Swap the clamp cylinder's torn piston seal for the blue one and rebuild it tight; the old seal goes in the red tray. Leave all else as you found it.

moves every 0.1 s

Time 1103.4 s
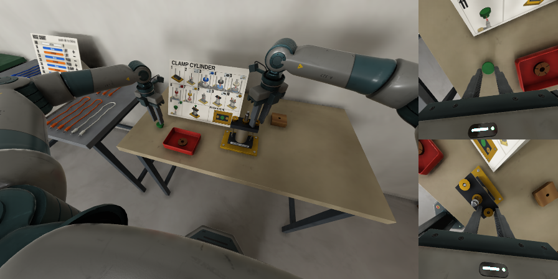C552 R548609358500600500585500552036e617544308 L429636389500600499588499453036e370558328 E516551

hold
hold
hold
R500499498500500500464
hold
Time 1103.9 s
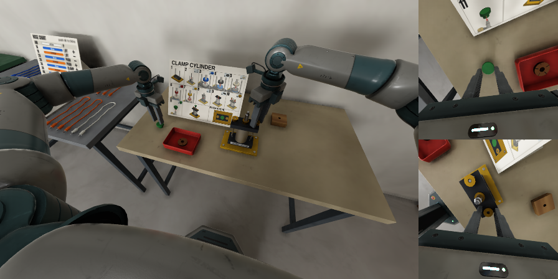C552 R548609358500600500579500561025e617544308 L429636389500600499588499453036e370558328 E516551

hold
hold
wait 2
R501499498500504500500
R501499498500522500500
R501499498500543500500
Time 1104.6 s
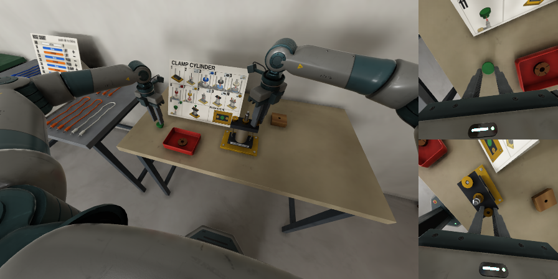C552 R548609358500600500587500549024e617544308 L429636389500600499588499453036e370558328 E516551

R500499498500557500500e498496501
R500499498500562500500
R500499498500563500500
R500499498500564500500
R500499498500564500500
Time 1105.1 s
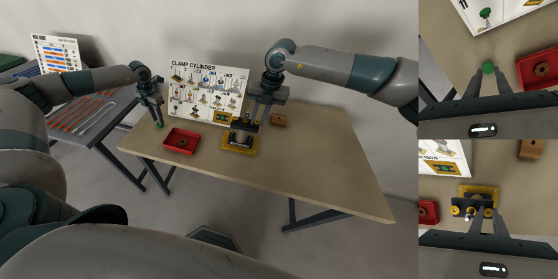C552 R548609358500600500594500466024e617542308 L429637389500600499588499453036e370558328 E516551

R500499498501563500500e498497501
R500499498501563500500
R500499498501563500500
R500499498500564500500e499495500
R500499498501564500500
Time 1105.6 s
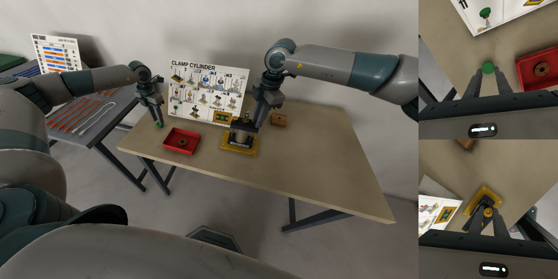C552 R548610358501600500514499401024e617540308 L429636389500600499588499453036e370558328 E516551

R500499498501564500500
R500499498501563500500
R500499499501563500500
R500499499501564500500
R500499499501564500500e497494501
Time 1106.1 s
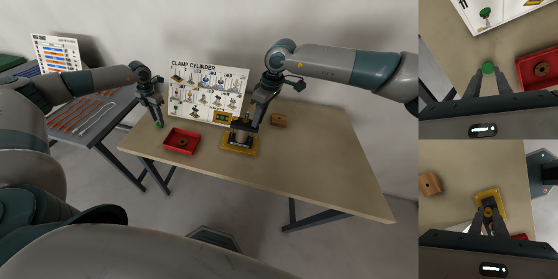C552 R548610358500600499426500433024e616539308 L429637389500600499588499453036e370558328 E516551

R500499499501564500500
R500499499501563500500
R500499499501564500500
R500499499501564500500
R500499499501564500500
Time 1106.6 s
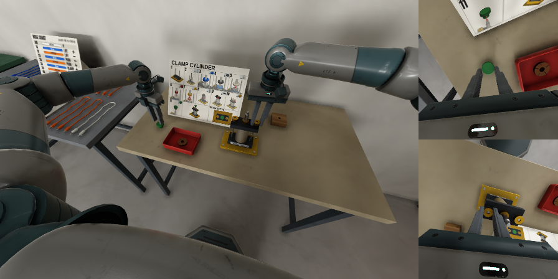C552 R548609358500600499403500525024e616536307 L429636389500600499588499453036e370558328 E516551

R500499499501563500500e497494501
R500499499500563500500
R500499499500563500500
R501499499500564500500
R501499499500564500500e497491500
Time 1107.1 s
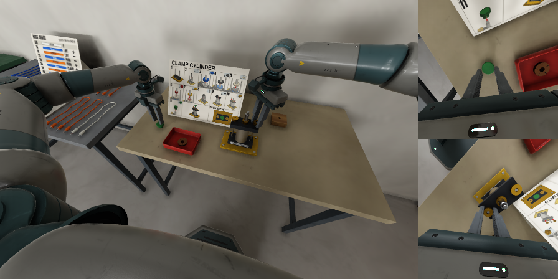C552 R548609358499600500467500594024e616533307 L429636389500600499588499453036e370558328 E516551

R501499499500560500500
R501499499500542500500
hold
hold
R501499499500501500500
